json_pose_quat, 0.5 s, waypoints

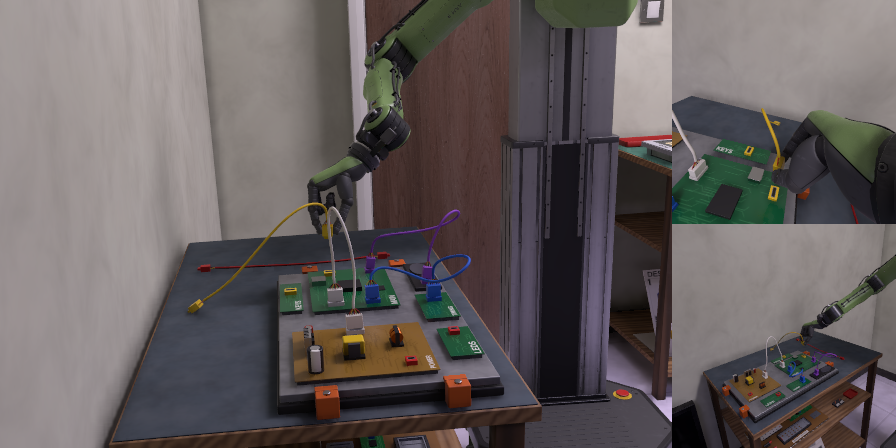R 387 -595 906, 40 -11 -91, -6 -99 9, 6, tips 16 32 124, 16 59 125, 7 45 62, -10 43 56. Base. Camera 1671 -613 1271, -96 3 -27, 4 100 -5
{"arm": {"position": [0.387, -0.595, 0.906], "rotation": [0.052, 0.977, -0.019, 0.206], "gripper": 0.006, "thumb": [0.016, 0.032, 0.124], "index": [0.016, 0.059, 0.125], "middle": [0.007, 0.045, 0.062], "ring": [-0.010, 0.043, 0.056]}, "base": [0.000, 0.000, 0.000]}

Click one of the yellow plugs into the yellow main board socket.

{"arm": {"position": [0.387, -0.595, 0.863], "rotation": [0.053, 0.977, -0.020, 0.206], "gripper": 0.000, "thumb": [0.017, 0.056, 0.115], "index": [0.021, 0.034, 0.114], "ring": [-0.010, 0.044, 0.056]}}
